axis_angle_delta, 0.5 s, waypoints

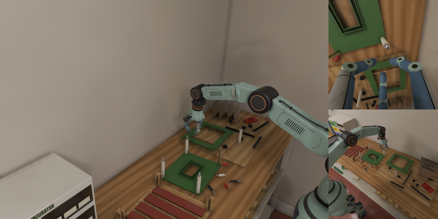R 699 -127 978, 11 -8 -99, 76 -64 13, 36, tips 0 -26 147, 23 13 146, -23 13 146. Base. Camera 68 1031 1739, 53 -73 -44, -80 -60 2

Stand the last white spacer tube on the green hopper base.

position: -11.2 -16.7 0.4; rotation: 0.20 0.10 -0.97 22.4; gripper: 3.6; thumb: 0.0 -0.1 0.0; index: 0.0 0.0 0.0; middle: 0.0 0.0 0.0
base: 0.0 0.0 0.0
